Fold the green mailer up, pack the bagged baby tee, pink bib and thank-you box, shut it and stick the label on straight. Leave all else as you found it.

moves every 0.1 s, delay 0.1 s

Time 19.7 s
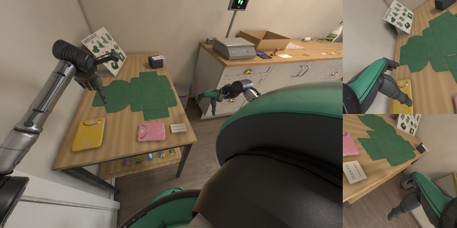C549 R555612368500600500439500579096t515488623i521606624m504606625r487607622l472604602e606578274 L430583353501600500561499421096t515512623i521394624m504394625r487393622l472396602e425566256 E463544

hold
R487498499500495501500
R468495498501487501500
R456493498501482501500
R452494498500481502500
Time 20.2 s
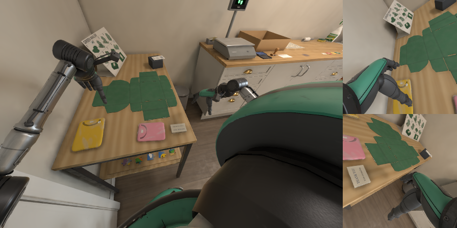C548 R544610367499600500427499569096t515488623i521606624m504606625r487607622l472604602e605577280 L430583353501600500561500420096t515512623i521394624m504394625r487393622l472396602e425566256 E463544

R452494497500481502500
R452493497501481502500
R452493497501481503500
R451493497501480503500
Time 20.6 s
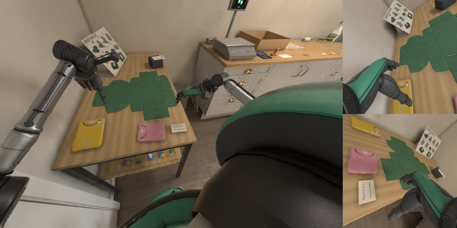C549 R523608366497600500411497545096t515488623i521606624m504606625r487607622l472604602e603573295 L430583353501600500561500420096t515512623i521394624m504394625r487393622l472396602e425566256 E463544

R451493497501480503500
R452493497501481502500
R451493497501481502500
R451493497501481503500
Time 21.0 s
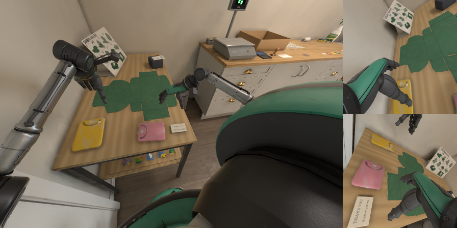C549 R503606364496600500402496518096t515488623i521606624m504606625r487607622l472604602e595569311 L430583353501600500561500421096t515512623i521394624m504394625r487393622l472396602e425566256 E463544

R451493497500481503500
R451493496500480503500
R451492495501480503500
R451493495501481503500
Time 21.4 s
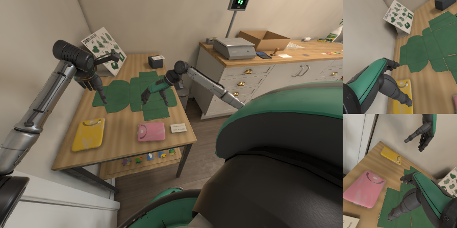C549 R483603363493600498401493489096t515488623i521606624m504606625r487607622l472604602e575575321 L430583353501600500561500421096t515512623i521394624m504394625r487393622l472396602e425566256 E463544

R464494497501486502500
R484497498
hold
hold
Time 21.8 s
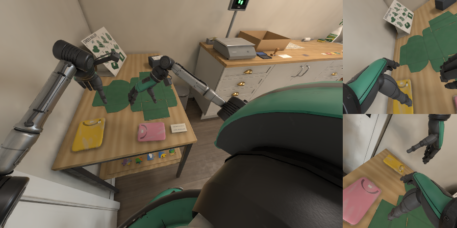C549 R474602362492600498403492477096t515488623i521606624m504606625r487607622l472604602e565576325 L430583353501600500561499420096t515512623i521394624m504394625r487393622l472396602e425566256 E463544

R501499500
hold
L499499500
R500499500e498504501 L500498499e499502501
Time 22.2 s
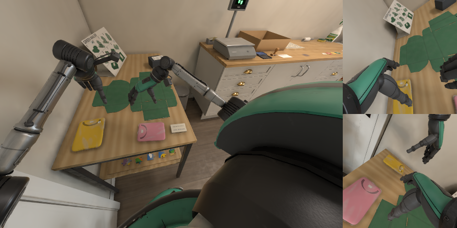C549 R474602362492600498403491477096t515488623i521606624m504606625r487607622l472604602e565576324 L430583353501600500561499420096t515512623i521394624m504394625r487393622l472396602e425566256 E463544

Re498508502 Le498506503
Re499510504 L500500500e498509504
R500500501e500509504 L500500501e498508505
Re500506503 Le498505503
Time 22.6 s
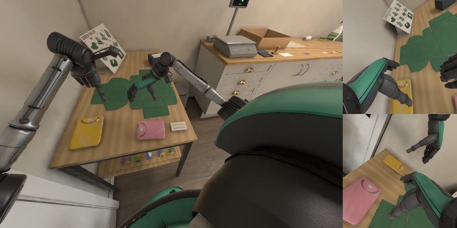C549 R475598361492600498403491478096t515488623i521606624m504606625r487607622l472604602e566575324 L431579352501600500561500420096t515512623i521394624m504394625r487393622l472396602e425564256 E463544

hold
hold
hold
hold
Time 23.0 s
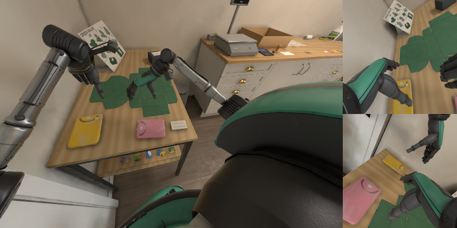C549 R475596361491600498403491478096t515488623i521606624m504606625r487607622l472604602e566575324 L431578351501600500561500420096t515512623i521394624m504394625r487393622l472396602e425564257 E463544

hold
hold
B499498501
B497494503
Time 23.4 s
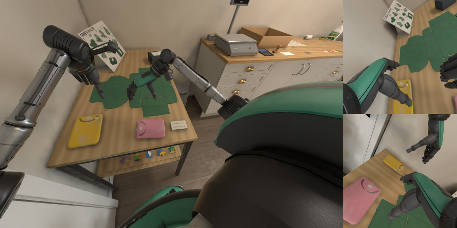C549 R475597361492600498403491478096t515488623i521606624m504606625r487607622l472604602e566575324 L432578351501600500561499420096t515512623i521394624m504394625r487393622l472396602e425564256 E463544

B495491505
B494488506
B492485508
B491481510
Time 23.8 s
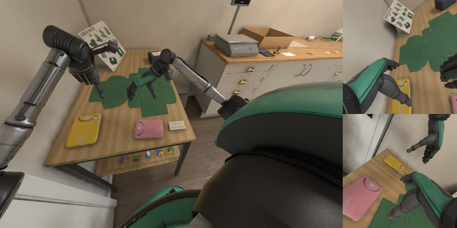C549 R475597361492600498403491478096t515488623i521606624m504606625r487607622l472604602e566575324 L432578351501600500561499420096t515512623i521394624m504394625r487393622l472396602e425564256 E463544

B489478511
B488476512
B486473514
B485470516
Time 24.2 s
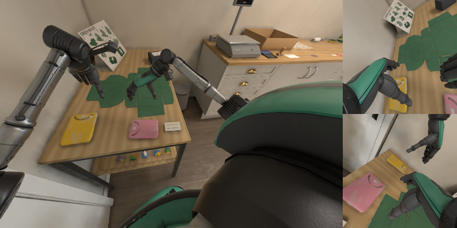C549 R475597361492600498403491478096t515488623i521606624m504606625r487607622l472604602e566575324 L432578351501600500561499420096t515512623i521394624m504394625r487393622l472396602e425564256 E463544

B484467517
B483465518
R501500500 B481463520
B480460521
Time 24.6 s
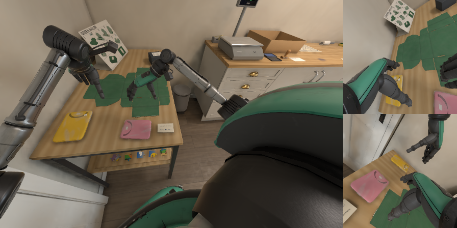C549 R475597361492600498403491478096t515488623i521606624m504606625r487607622l472604602e566575324 L432578351501600500561499420096t515512623i521394624m504394625r487393622l472396602e425564256 E463544

B480458521
B479457522
B478455523
B477454524
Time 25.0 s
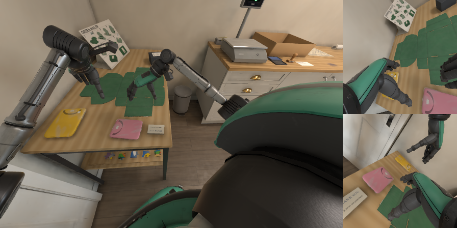C549 R475597361492600498403491478096t515488623i521606624m504606625r487607622l472604602e566575324 L432578351501600500561499420096t515512623i521394624m504394625r487393622l472396602e425564256 E463544

B477453525
B476452525
B476451525
B476451525
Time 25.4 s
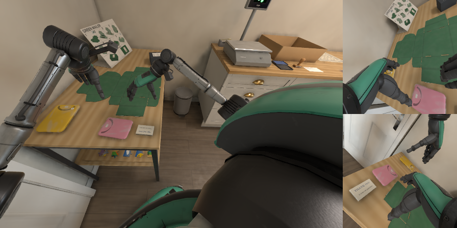C549 R475597361492600498403491478096t515488623i521606624m504606625r487607622l472604602e566575324 L432578352501600500561500420096t515512623i521394624m504394625r487393622l472396602e425564257 E463544

B476450526
B476450526
B476451525
B476451525
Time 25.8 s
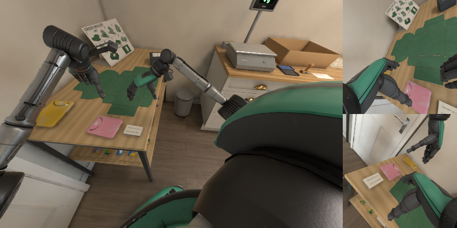C549 R475597361492600498403491478096t515488623i521606624m504606625r487607622l472604602e566575324 L431578351501600500561500420096t515512623i521394624m504394625r487393622l472396602e425564256 E463544

B476452525
B477453525
B478454524
B478455523
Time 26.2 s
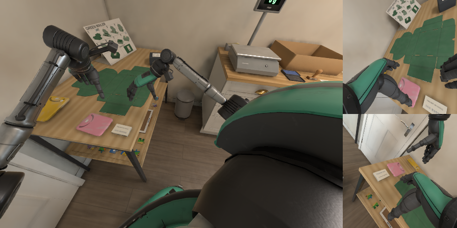C549 R475597361491600498403491478096t515488623i521606624m504606625r487607622l472604602e566575325 L431578352501600500561500420096t515512623i521394624m504394625r487393622l472396602e425564257 E463544

B478456522
B479458522
B481460521
B482463519
